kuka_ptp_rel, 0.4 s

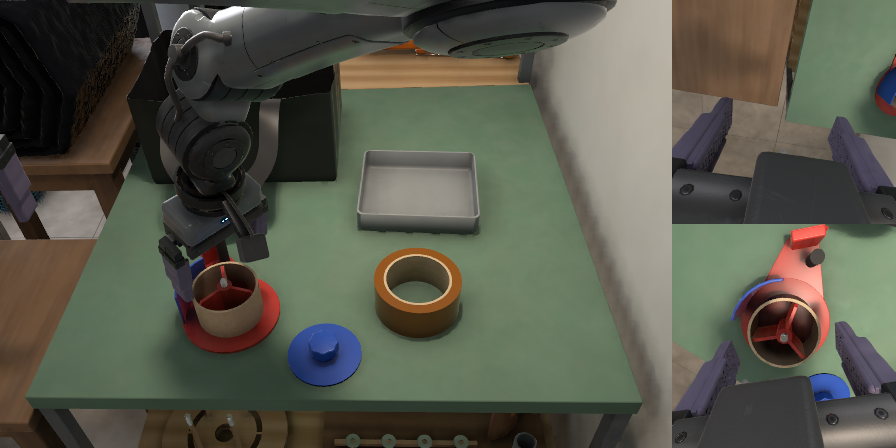R joints 60 59 -98 106 -48 -22 80, 397 -275 873, 14 14 -98, 73 -68 0, 94. L joints 10 -7 -38 101 1 -113 37, 392 -27 971, 0 0 -100, 0 -100 0, 94. Torso joints 550. Camera -97 -463 1397, 73 7 -68, 4 -100 -6

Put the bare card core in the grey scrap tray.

R: PTP_REL {A1 -0.90, A2 -0.97, A3 -0.20, A4 -1.26, A5 1.11, A6 -0.23, A7 -0.61}
L: PTP_REL {A1 -0.02, A2 0.07, A3 0.06, A4 0.09, A5 -0.02, A6 -0.06, A7 -0.05}
